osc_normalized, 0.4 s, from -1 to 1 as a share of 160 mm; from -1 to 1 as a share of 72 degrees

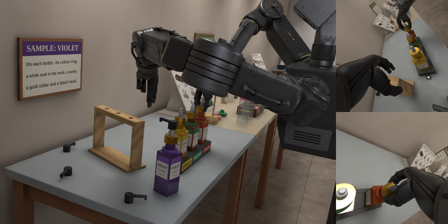R 427 -91 975, -1 0 -100, 77 -64 -1, 30, tips 11 18 104, 20 61 105, 6 61 105, -8 34 51, -17 33 46. L 484 206 1032, 0 0 -100, -43 90 0, 46, tips 13 -10 105, 20 -69 106, 5 -69 106, -8 -34 56, -18 -33 50. Base. Camera 13 1080 1249, 41 -88 -24, -89 -44 9

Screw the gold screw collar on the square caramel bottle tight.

[0.004, 0.000, -0.002, 0.003, 0.003, -0.281, 0.30, -0.016, -0.103, 0.028, 0.009, 0.066, 0.013, 0.001, 0.059, 0.015, 0.001, -0.001, -0.005, -0.001, 0.000, 0.002, 0.002, 0.001, -0.001, 0.000, 0.000, 0.000, -0.15, 0.000, 0.000, 0.000, 0.000, 0.000, 0.000, 0.000, 0.000, 0.000, 0.000, 0.000, 0.000, 0.000, 0.000, 0.000, 0.000, 0.000, 0.000]
